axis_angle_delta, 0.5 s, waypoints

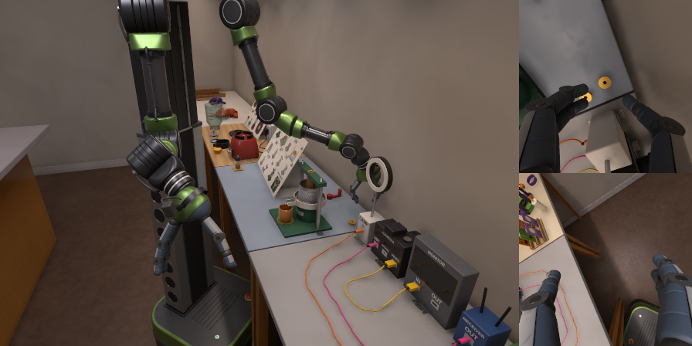R 461 -519 309, 36 -36 -86, -89 -42 -19, 126, tips 0 -75 146, 12 74 147, -12 74 147. L 616 291 100, 2 5 -100, 95 30 4, 48, tips 0 33 145, 12 -32 147, -12 -32 146. Base. Camera 833 -878 745, -47 77 -43, 86 52 0

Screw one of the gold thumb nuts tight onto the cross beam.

right position: 0.0 0.0 0.0
left position: 0.2 0.0 -2.6; rotation: 0.01 -0.58 -0.82 1.1; gripper: 4.8; thumb: 0.0 0.0 0.0; index: 0.0 0.0 0.0; middle: 0.0 0.0 0.0
base: 0.0 0.0 0.0
